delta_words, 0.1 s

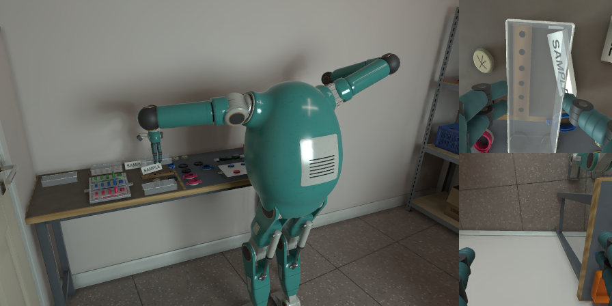R 523 501 1709, 1 100 1, -90 1 -44, 126, tips 0 -75 146, 12 74 147, -12 74 147. L -359 633 1482, 0 100 1, -40 -1 92, 52, tips 0 35 145, 12 -34 146, -12 -34 146. Base. Camera 722, 1 38 93, 100 -1 0

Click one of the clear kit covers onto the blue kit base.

Ri500500500m500500500 L left 40 near 33 tipaway 0 close 15t500487497i500510498m500510498 B500500500
